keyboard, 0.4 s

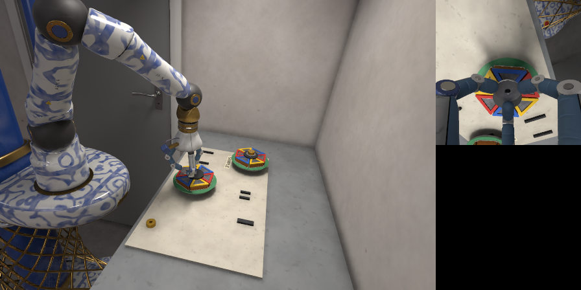R -66 465 680, -1 100 0, -38 0 92, 31, tips 0 -24 132, 20 11 132, -20 11 132. Base. Camera 561, 4 47 88, 100 -8 0

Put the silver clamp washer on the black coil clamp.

> d23 f10 w28 q1 x15 thumb 0 2 -1 index -3 -3 -2 middle 3 -2 -2
